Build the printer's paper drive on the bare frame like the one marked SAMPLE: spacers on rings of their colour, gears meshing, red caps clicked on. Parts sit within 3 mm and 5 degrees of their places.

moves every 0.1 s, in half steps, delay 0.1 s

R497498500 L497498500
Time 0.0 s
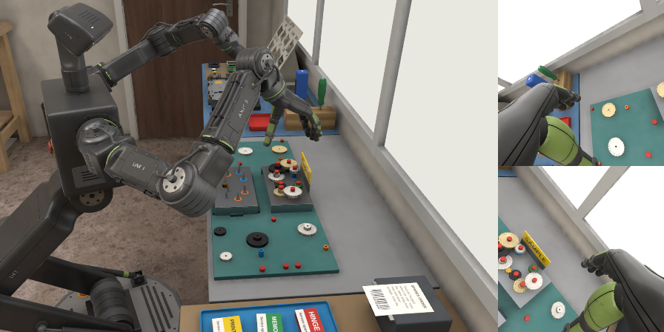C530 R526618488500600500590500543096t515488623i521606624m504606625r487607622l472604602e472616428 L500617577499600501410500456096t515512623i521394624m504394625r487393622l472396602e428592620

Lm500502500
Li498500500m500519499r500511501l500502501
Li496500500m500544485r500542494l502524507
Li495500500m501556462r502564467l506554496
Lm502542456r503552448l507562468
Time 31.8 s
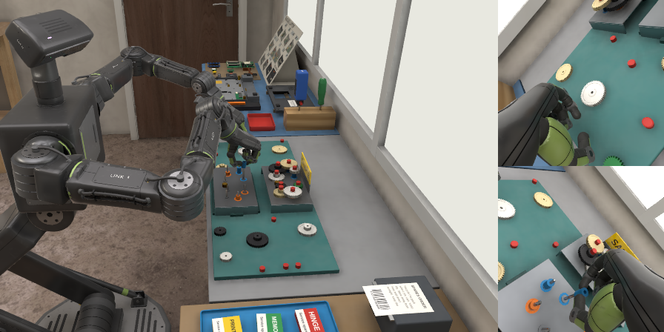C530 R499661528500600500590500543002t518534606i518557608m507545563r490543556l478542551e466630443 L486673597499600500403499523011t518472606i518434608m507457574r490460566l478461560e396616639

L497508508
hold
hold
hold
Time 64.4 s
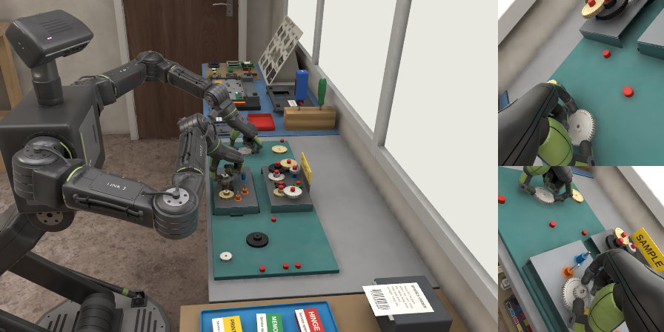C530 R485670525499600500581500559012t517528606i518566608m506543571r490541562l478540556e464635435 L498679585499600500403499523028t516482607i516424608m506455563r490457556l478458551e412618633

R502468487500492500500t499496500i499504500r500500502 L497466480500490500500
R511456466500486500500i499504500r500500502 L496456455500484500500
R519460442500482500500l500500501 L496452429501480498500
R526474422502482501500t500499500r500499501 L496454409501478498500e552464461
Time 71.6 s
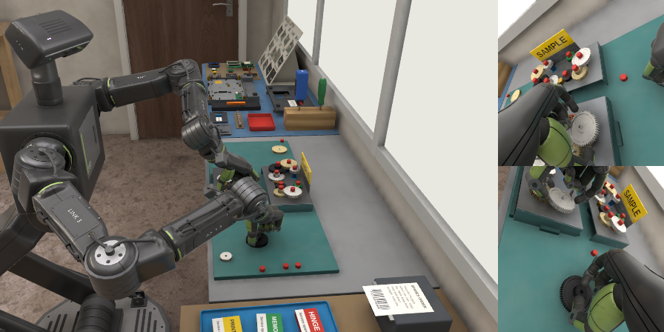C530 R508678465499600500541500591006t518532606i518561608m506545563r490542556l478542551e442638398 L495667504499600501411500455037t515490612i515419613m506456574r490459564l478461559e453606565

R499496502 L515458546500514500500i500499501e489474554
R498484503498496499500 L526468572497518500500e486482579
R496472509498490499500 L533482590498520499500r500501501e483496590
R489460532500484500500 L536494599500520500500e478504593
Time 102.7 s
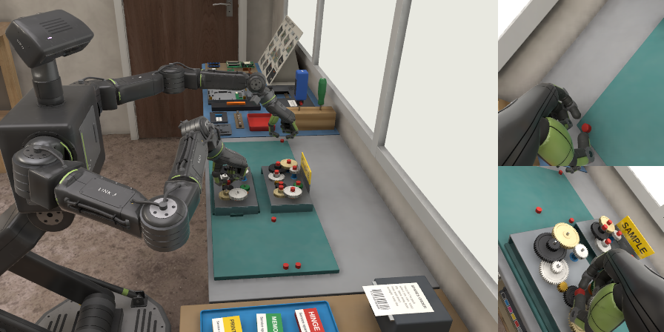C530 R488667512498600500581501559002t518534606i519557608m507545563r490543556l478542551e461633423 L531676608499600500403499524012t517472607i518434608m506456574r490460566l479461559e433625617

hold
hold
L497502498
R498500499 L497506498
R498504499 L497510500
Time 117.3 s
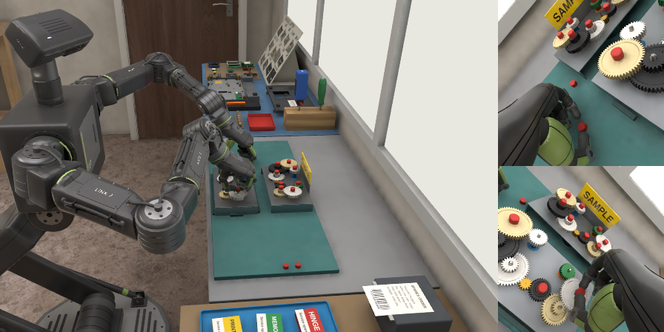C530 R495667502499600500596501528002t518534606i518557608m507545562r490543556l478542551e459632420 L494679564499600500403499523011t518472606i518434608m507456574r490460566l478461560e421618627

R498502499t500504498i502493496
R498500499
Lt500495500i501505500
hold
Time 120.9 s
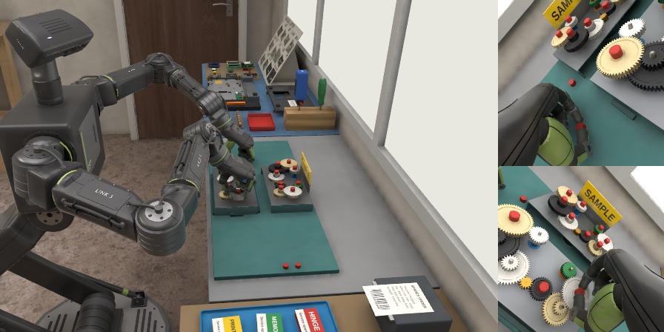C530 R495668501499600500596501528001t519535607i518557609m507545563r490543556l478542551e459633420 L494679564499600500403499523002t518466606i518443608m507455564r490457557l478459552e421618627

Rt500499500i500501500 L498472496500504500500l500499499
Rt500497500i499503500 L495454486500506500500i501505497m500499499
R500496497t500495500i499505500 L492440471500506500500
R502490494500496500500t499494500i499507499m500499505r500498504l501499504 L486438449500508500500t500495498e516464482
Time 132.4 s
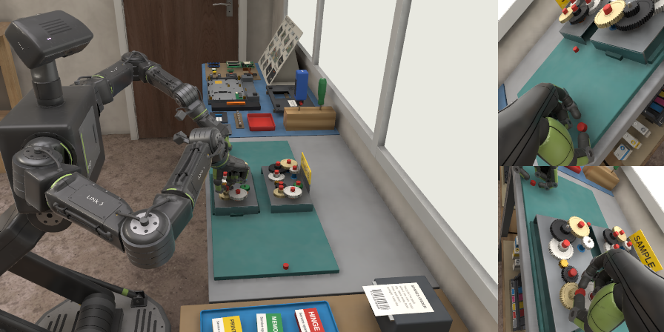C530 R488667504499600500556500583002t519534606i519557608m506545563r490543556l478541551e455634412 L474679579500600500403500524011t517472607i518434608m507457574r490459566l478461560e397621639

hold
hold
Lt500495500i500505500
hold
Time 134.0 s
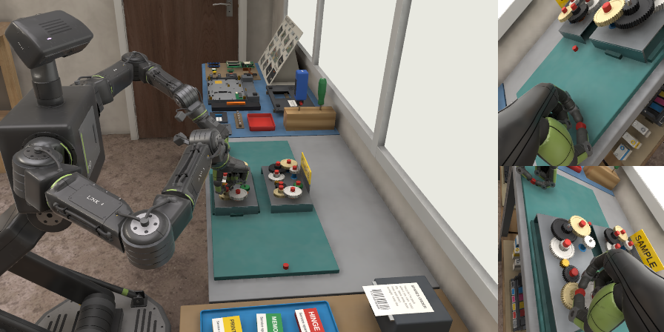C530 R487668504499600500556500583002t519534606i519557608m506545563r490543556l478541551e455634412 L474679579500600500403500524001t518466606i519443608m507457570r490460562l479461556e397621639

Lm500500497l500500498
Rt501507498i501491495
R498500499t501514493i502486490m500500501r500500501l500500501 Lm500500497r500499497l500499498
R498504499t502520489i504481486
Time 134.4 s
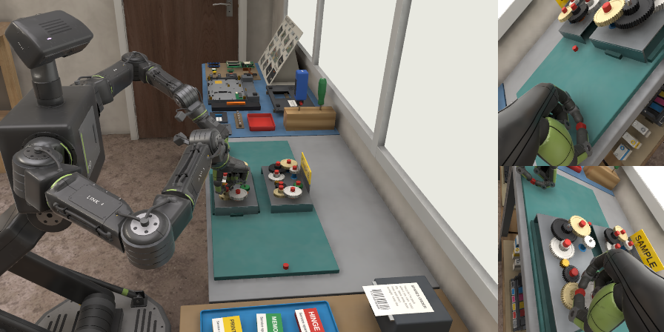C530 R487668504499600500556500583002t519534606i519557608m506545563r490543556l478541551e455634412 L474679579500600500403500524001t518466606i519443608m507456566r490460559l479461554e397621639

R497508498t502521488
R497510498t502519490i504482487m500501499r499500499l500500499 Lm500499498r500499499l500499499
R498512496t502521488i505480486
R498514496
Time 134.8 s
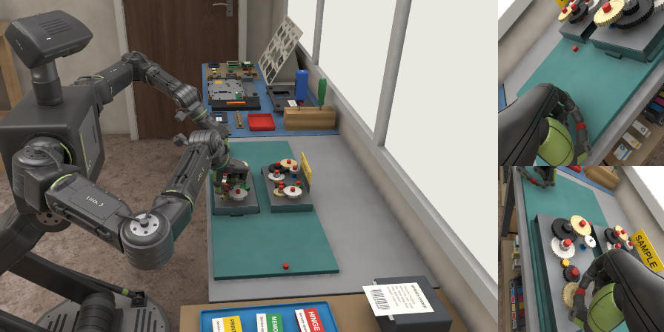C530 R487668504500600500556500583002t519534606i519557607m506545564r490543557l478541552e455635412 L474679579500600500403500524001t518466606i519443608m507456564r490459557l478459552e397621639

Lr499499499l500499499
R497512498
R497506498
R497500498
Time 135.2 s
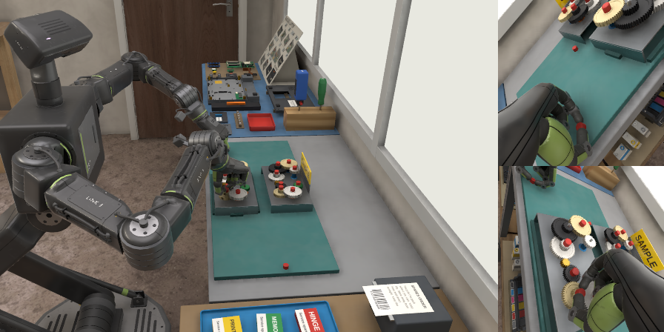C530 R487668504500600501556500583002t520534606i519557607m506545563r489543556l478541551e455635412 L474679579500600500403500524002t518466606i519443608m507455563r490458556l478458551e397621639

R498496499
R498494499
Rt501519489i504481486
Rt500516492i503484489r500501499
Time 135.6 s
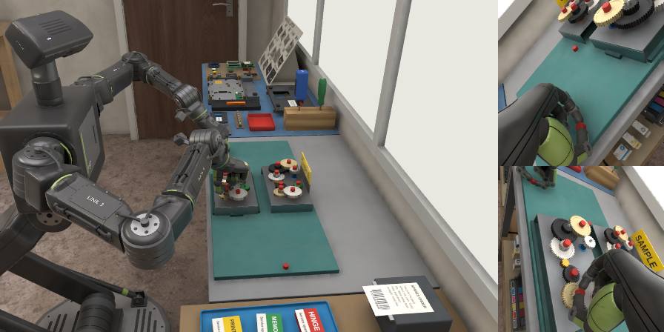C530 R487668504499600500556500583002t520534607i518557608m506545563r489543556l478541551e455635412 L474679579500600500403500524002t518466606i519443608m507455563r489458556l478458551e397621639

Rt500512494i503487492m500500499l500501499
R497498498t500509495i502489493
Rl501500500
R497500498t500509496
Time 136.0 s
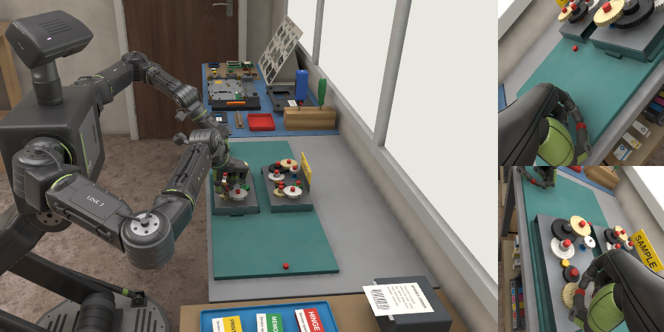C530 R488668504500600500556500583002t519534607i520557608m506545562r490543555l477542550e455635412 L474679579500600500403500524002t518466606i519443608m507455563r489458556l478458551e397621639

R497504498t500512494i499487491m500500501
R498510499t501514493i499486490r500500501
R498514499t502515492i499485489
R500516497t503517491i501483488
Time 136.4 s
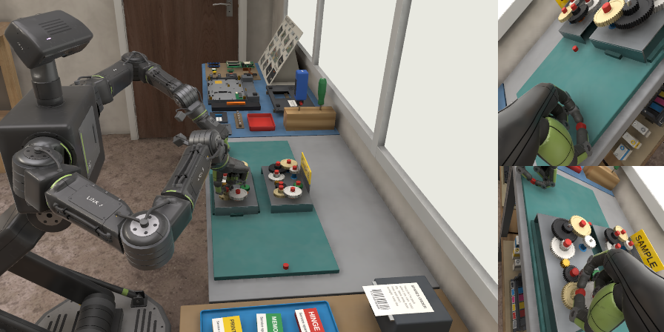C530 R487668504500600500556500583002t518534606i521557608m506545563r490543556l478542550e455635412 L473679579500600500403500524002t518466606i519443608m507455563r489458556l478458551e397621639

R501518496499500502500t503519489i503482487
Rt503522488i504480486
Rt502521489i504481487
R499510494
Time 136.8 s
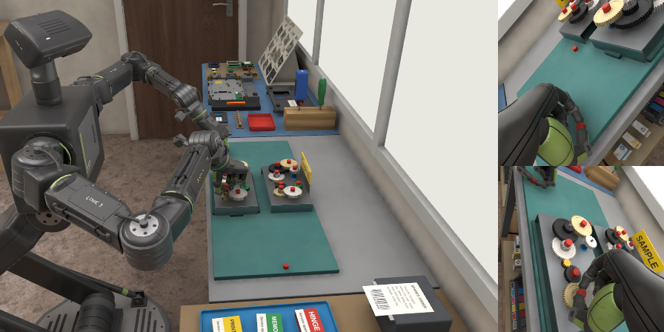C530 R487668504500600501556500583002t519534606i519557607m506545563r490543556l478542550e455635412 L473679579500600500403500524002t518466606i519443608m507455563r489458556l478458551e397621639

R499504494 Lt500495498i501507496r500499500
R498500496
R498498496t502521488
hold
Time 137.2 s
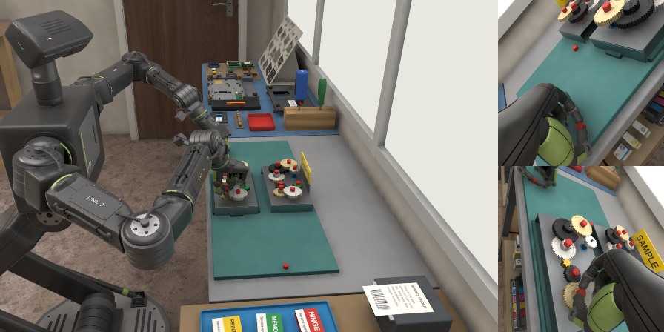C530 R487668504499600500556500583002t519534607i519557608m506545563r490543556l478542550e455635412 L474679579500600500403500524002t517466606i518443608m507455563r490457556l478458551e397621639

R500498497
hold
hold
R500496497t501517490i504484489m500500499r500500499
Rt501518489i504483488
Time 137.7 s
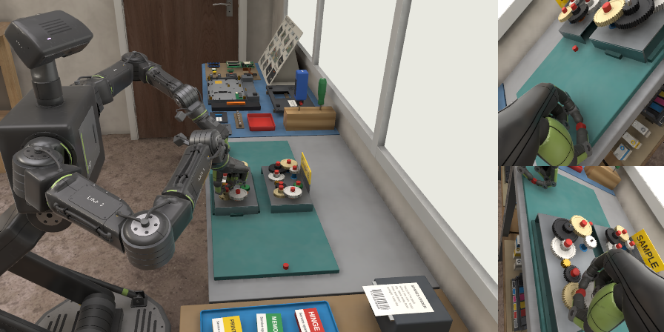C530 R487668504499600500556501583002t520534607i519557608m506545563r490543556l478542550e455635412 L474679579500600500403500524002t517466606i518443608m507455563r490457556l478458551e397621639

Rt501520487i504481486
Rt501521487i505480486
Rm500500501
hold
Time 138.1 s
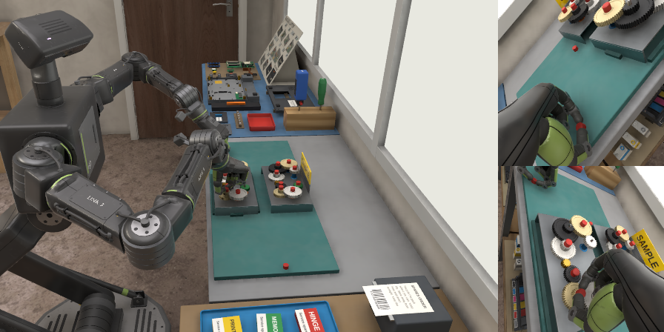C530 R487668504499600500556501583002t520534607i519557608m506545562r490543555l478542550e455635412 L474679579500600500403500524002t517466606i518443608m507455563r490457556l478458551e397621639

Rt501517490i504484489 L498496499
Rt500506497i501494497m500500499 L498486496500504500500
Rt500499500i500501500m500500499 L500474490500510500500
Rt500496501i500503500 L507464470500516500500e520482493
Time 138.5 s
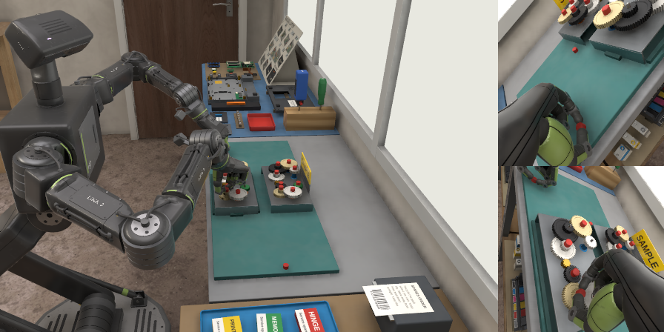C530 R487668504499600500556501583002t520534607i518557608m506545562r490543555l478542550e455635412 L474678579500600500403500526002t517466606i518443608m507455563r490457556l478458551e397621639

R501494496t500494501i500505500 L514458448502520501500e541470486
R499486494500504500500t498494501i499507499m500499505r500498504l501498502e501486498 L518456429502524501500e562470474
R502476491500510500500t498496499i499507500m500500507l500498505 L520458417500524500500e566476469
R514470471500516500500t498499499i499504500m500499509r500498507l500499504 L522460411498524499500e572476461
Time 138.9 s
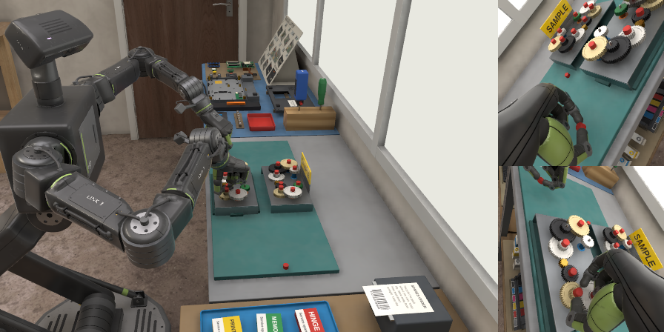C530 R488666504499600500558501582011t519528608i518563608m506545564r490542557l479540551e455634412 L477669567499600501409499541002t517466606i518443608m507455563r490457556l478458551e405616636

R528476443500522500500m500499507r500500504l500499506 L521466408500524500500e572476457
R540484423500524500500t499501499m500499505r500500503 L522470407500524500500e572476451
R548498413500524500500r500500502l501499504 L523474410500524500500e566480449
R550506410500524500500m500500502r500500502 L519482422498524499500
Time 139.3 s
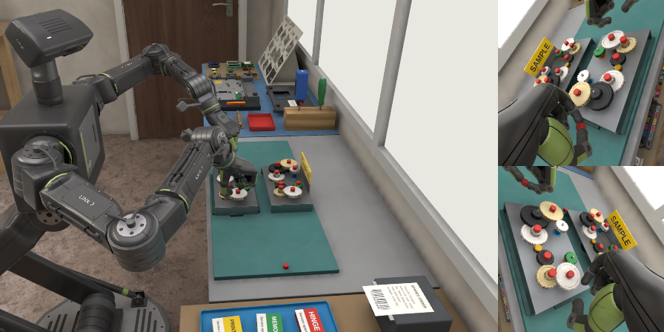C530 R494662493499600500569501573012t518528607i517566608m506544572r490541562l478539557e451631406 L482663550499600501416498555002t517466606i518443608m507455563r490457556l478458551e420610627

R550510410500524500500r500500502 L515492436498524499500
R549512412498524499500r500500502 L510500460498518499500
R549514412498524499500 L504506478500510500500
R548518413498524499500r500499501 L500506493
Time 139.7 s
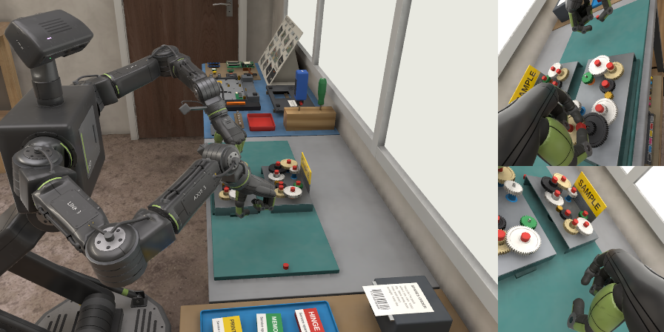C530 R506665471499600500582501557011t517528606i517566608m506543574r490541565l479539559e444631398 L486662536499600501427499568002t517466606i518443608m507455563r490457556l478458551e430609618

R548520413500524500500 L498502499498500499500
R549522414500524500500
R547526418498522499500e486502489
R541526428500524497500e489502492 Lt501496499i502507495
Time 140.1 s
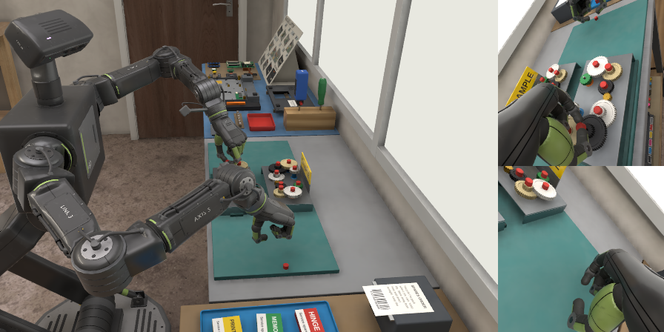C530 R517670452498600500591502542011t517528606i517566608m506543574r490540566l479539559e439633394 L486662535499600501428499569002t517466606i518443608m507455563r490457556l478458551e431610618

R532526444498524499500e494504495
R518524466500516500500
R510512483498510499500
R503506492
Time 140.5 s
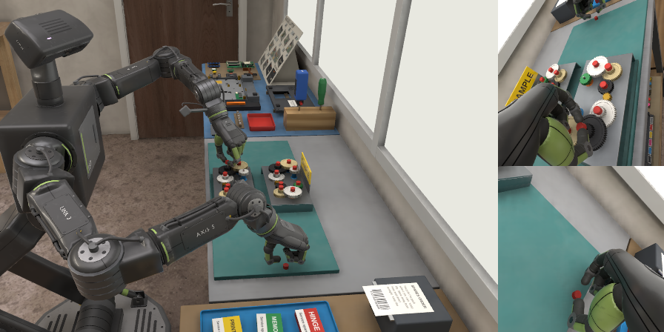C530 R524676441499600500596501529011t517528606i517566608m506543574r490540566l479539559e438634393 L486662535499600501427499569002t518466607i520443607m507455563r490457556l478458551e431610618

hold
hold
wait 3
R496496505 L498498503
hold
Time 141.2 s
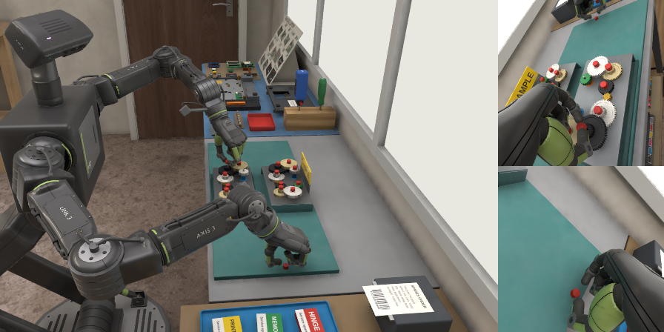C530 R524677441499600499596501527011t517528606i517566608m506543574r490540566l479539559e438634393 L486662535499600501427499569002t518466607i520443607m507455563r490457556l478458551e431610618

R498496503
hold
hold
R499502502 L499500502
R499506502 L499502502
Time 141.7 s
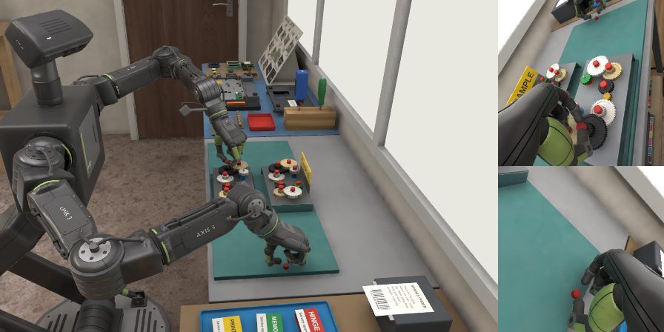C530 R524677441499600499596501528011t517528606i517566608m506543574r490540566l479539559e438634393 L486662536499600501427499569002t518466607i520443607m507455563r490457556l478458551e431610618

R499510502 L499504502
R499512502 L496506502
R499510502 L496508502
R497506500 L499508502
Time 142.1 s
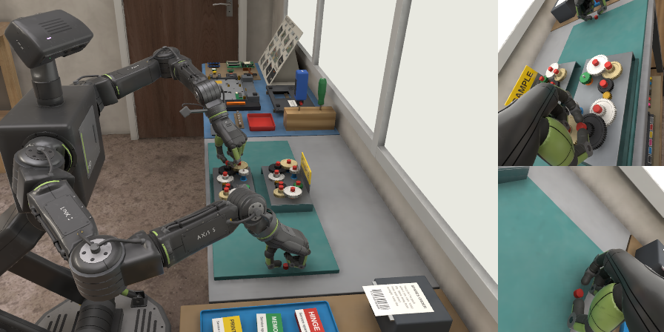C530 R524679441499600499596501528011t517528606i517566608m506543574r490540566l479539559e438635393 L486663536499600501427499569002t518466607i520443607m507455563r490457556l478458551e431610618

L499504502
hold
hold
Rt501505500i501495500
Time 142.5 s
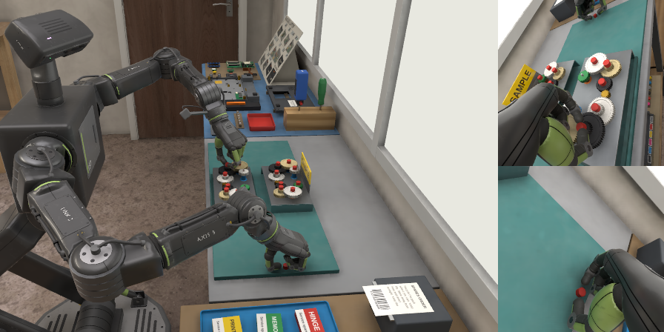C530 R524680441499600499596501528011t517528606i517566608m506543574r490540566l479539559e438635393 L486665536499600501427499569002t518466607i520443607m507455563r490457556l478458551e431611618

hold
Rt500504500i501495500
Rt500502500i501495500
Ri500495500
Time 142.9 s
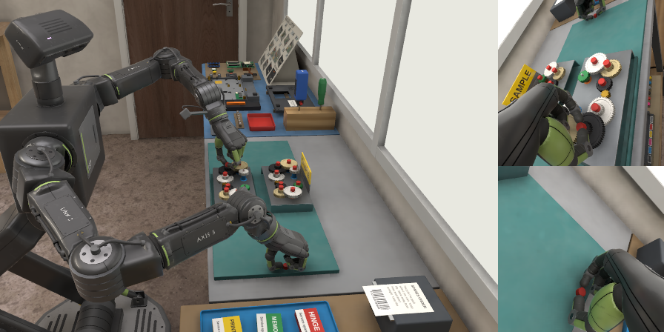C530 R524680441499600499596501528005t518532606i518561608m506543574r490540566l479539559e438635393 L486665536499600501427499569002t518466607i520443607m507455563r490457556l478458551e431611618

Rt500498500i500495500
R499498502t500499499i500499499
Rt500502498i500498497m500500498r500500498l500501499
Rt501506498i501497497m500500497r500500497l501500497
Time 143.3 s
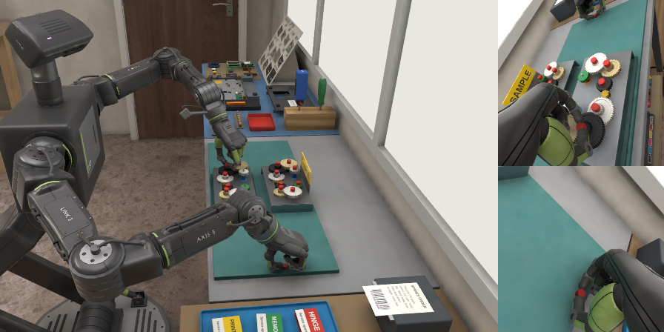C530 R524680441499600499596501528004t518531606i518557609m506543574r490540566l479539559e438635393 L486665536499600501427499569002t518466607i520443607m507455563r490457556l478458551e431611618

Rm500500497 Lt500495498i500506497
Rt500505498i501495498m500500497r500500497l501500497
Rm500500497r500500497l501500497
Rt500505498i501494498m500500497
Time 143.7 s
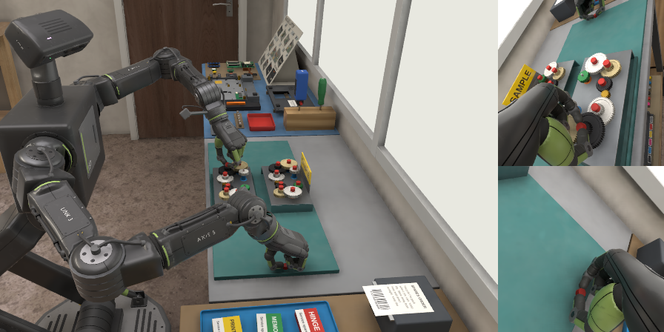C530 R524680441499600499596501528002t518534606i519557607m506544571r490540563l479539556e438635393 L486665536499600501427499569002t518466607i519443608m507455563r490457556l478458551e431611618

Rm500500497r500500497l500500498
Rm500500497l500500498
Lt501489495i502511494m500500501r500500501l501501501
Rt500504498m500500497r500501498l500501498 L499502502t502482490i504517489
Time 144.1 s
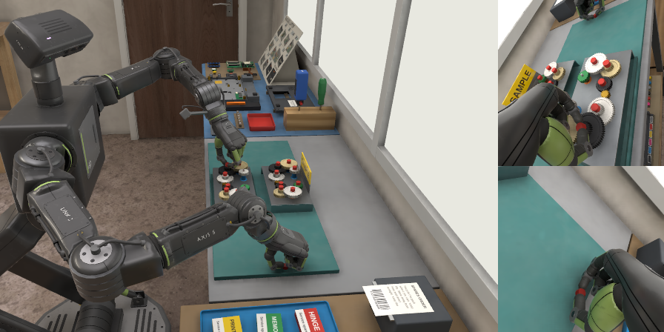C530 R524680441499600499596501528001t518534606i519557608m506544567r490540560l479539554e438635393 L486665536499600501427499569002t518466607i519443608m507455563r490457556l478458551e431611618

L499504502t502480488i504519486
L498508503t503479487i505520485
Rm500501498r500501499l500501499 L496510502m500500499r500500499
L496512502i504520486l500499499
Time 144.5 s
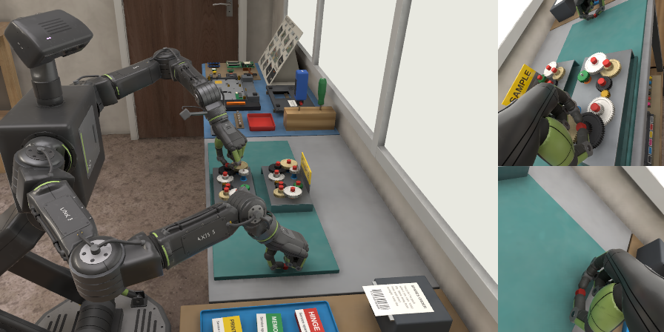C530 R524680441499600499596501528001t518534606i519557608m506544564r490541557l479540552e438635393 L486665536500600500427500569001t518466606i519443608m507455564r490457557l478459552e431611618

L496512502t502479488
Rr499501499l500501500 L496512502
L496508502
L496502502
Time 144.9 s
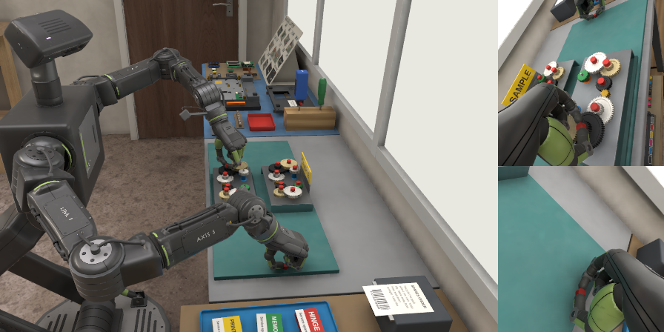C530 R524680441499600499596501528002t518534606i519557608m506545563r490541557l478541551e438635393 L486665536500600500427500569001t519466606i519443608m507455563r490457556l478458551e431612618

L496496502
L497494500
Rt501505498r500501499 L497492500
Lt502481488i504519486m500499500
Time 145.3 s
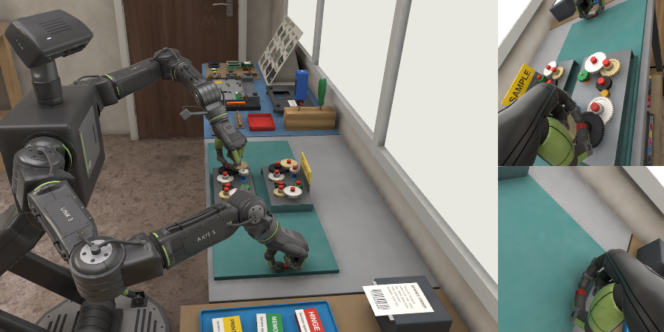C530 R524680441499600499596501528002t518534606i519557608m506545563r490542556l478542551e438635393 L486665536499600501427499569001t518466607i519443608m507456563r490457556l478458551e431611618

Rt500504498 Lt501485492i503515490m500499499r500499499
Lt501486492
Rt500505498 Lt500490495i502511493
L498500503
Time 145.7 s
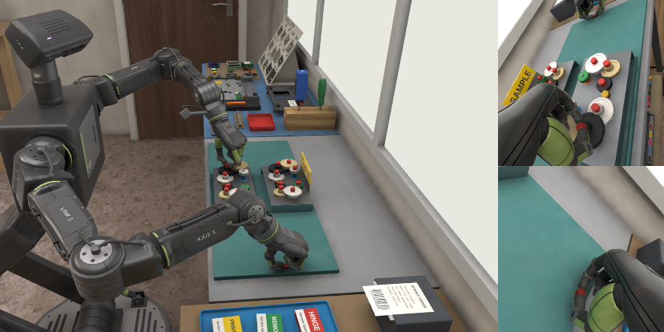C530 R524680441499600499596501528002t518534606i519557608m506545563r490543556l478542551e438635393 L486665536499600501427499569002t518466607i518443608m507455562r490457556l478458551e431611618

L498502503m500500501
L499506502
L499512502t501488494i503513492e502498497
L496514502t501486493i503514491
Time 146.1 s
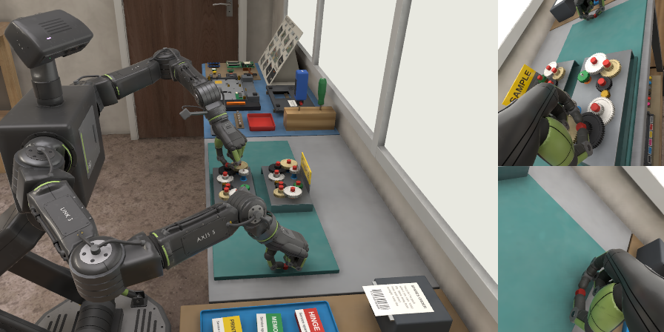C530 R524680441499600499596501528002t518534606i519557608m506545563r490543556l478542551e438635393 L486665536500600500427499569002t518466607i518443608m507455562r490456555l478458550e431612618

L496516502t501483491i503516489
L496516502t501481490i504518488
Lt502479489i504519487
L496512502t502479488i504520486
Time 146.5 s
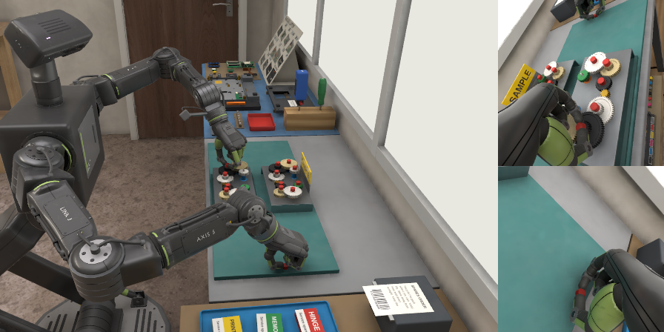C530 R524680441499600499596501528002t518534606i519557608m506545563r490543556l478542551e438635393 L487666536500600500427500569002t518466606i519444607m507455563r490456555l478458550e431611618

L496506502
L496500502
L496498502
L496496502
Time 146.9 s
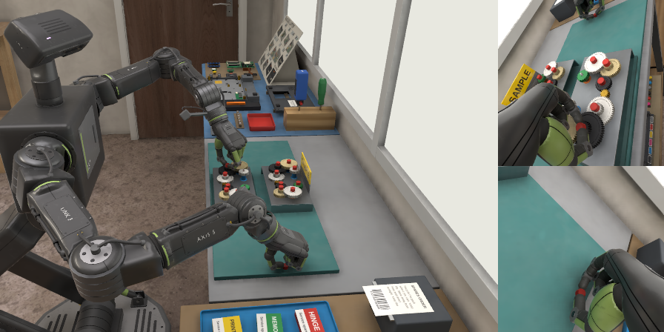C530 R524680441499600499596501528002t518534606i519557608m506545563r490543556l478542551e438635393 L486665536500600501427499569002t518466607i519443608m507455563r490456555l478458550e431611618

hold
hold
L497502500
L497506500
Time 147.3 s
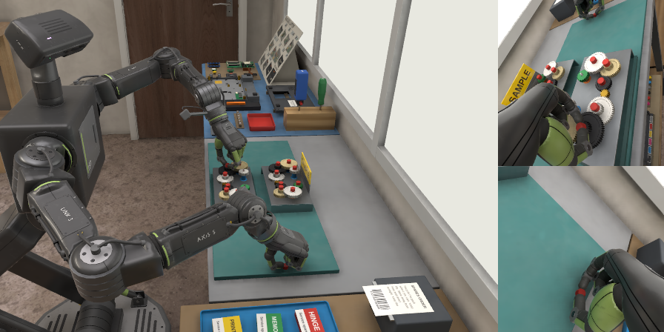C530 R524680441499600499596501528002t518534606i519557608m506545563r490543556l478542551e438635393 L486665536499600501427499569002t518466607i518443608m507455563r490456555l478458550e431611618

L499512502
L499516502
L499518502
L499520502
